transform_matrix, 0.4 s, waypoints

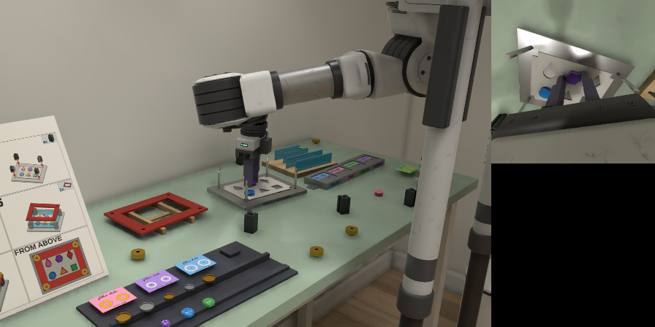R 649 -22 28, 1 0 -100, 35 -94 0, 31. Base. Camera -194 942 499, 63 -71 -32, -74 -67 3
matrix: 0.936 0.352 0.007 0.649 0.352 -0.936 0.003 -0.022 0.008 0.000 -1.000 0.028; gripper: 0.031
base: 0.000 0.000 0.000

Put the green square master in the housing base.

matrix: 0.936 0.352 0.007 0.649 0.352 -0.936 0.003 -0.022 0.008 0.000 -1.000 0.035; gripper: 0.039
